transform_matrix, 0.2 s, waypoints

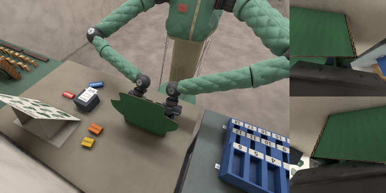R 777 -135 27, 52 -20 -83, -1 97 -24, 30. L 775 119 34, 55 14 -83, 2 98 18, 18. Base. Camera 1186 188 781, -56 -30 -77, -43 90 -3
right matrix: -0.853 -0.009 0.522 0.777 -0.133 0.971 -0.200 -0.135 -0.505 -0.240 -0.829 0.027; gripper: 0.030
left matrix: -0.837 0.017 0.547 0.775 0.112 0.984 0.140 0.119 -0.536 0.178 -0.825 0.034; gripper: 0.018
base: 0.000 0.000 0.000

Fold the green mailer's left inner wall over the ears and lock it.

right matrix: -0.850 -0.007 0.526 0.776 -0.131 0.971 -0.199 -0.135 -0.510 -0.238 -0.827 0.025
left matrix: -0.833 0.007 0.553 0.775 0.118 0.979 0.166 0.120 -0.541 0.203 -0.816 0.028; gripper: 0.030
